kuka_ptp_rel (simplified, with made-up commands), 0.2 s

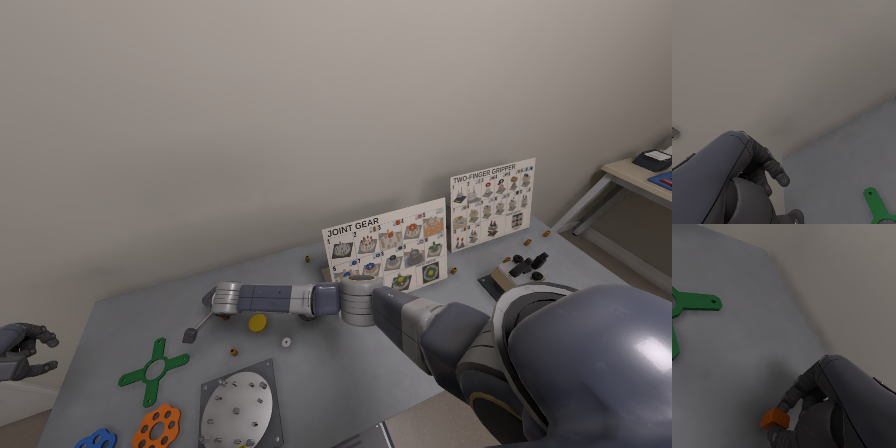R joints -20 48 -63 50 21 -48 36, 494 202 33, 0 0 -100, 80 61 0, 2, tips 15 35 124, 16 60 125, 7 44 66, -10 40 59, -21 40 54. L joints 82 27 -37 116 38 -91 -15, 405 440 252, 17 3 -99, -97 -17 -17, 14, tips 15 -26 124, 15 -68 125, 7 -43 74, -10 -40 66, -22 -39 59. Torso joints 664. Base. Head -20 46. Camera 109 -25 726, 65 -24 -72, -34 -94 0

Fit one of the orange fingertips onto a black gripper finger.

R: PTP_REL {A1 1.82, A2 0.93, A3 0.74, A4 5.45, A5 0.26, A6 -5.32, A7 -0.38}
R: GRIP(0.0)
R: SET_middle({middle_x 0.0, middle_y 0.0, middle_z -1.2})
R: SET_little({little_x -0.3, little_y 0.0, little_z -1.1})
L: GRIP(14.5)
